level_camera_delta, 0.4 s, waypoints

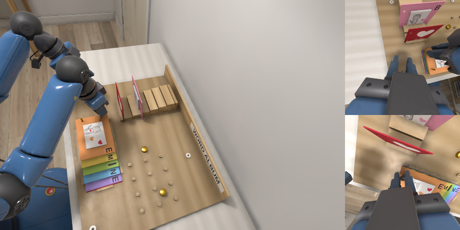R -165 611 412, 13 98 16, 77 0 -64, 16. L -223 568 521, 58 82 0, 0 0 -100, 24. Base. Camera 692, 12 82 56, 99 -14 0

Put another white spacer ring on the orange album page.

R500518499500500500484 B500500500
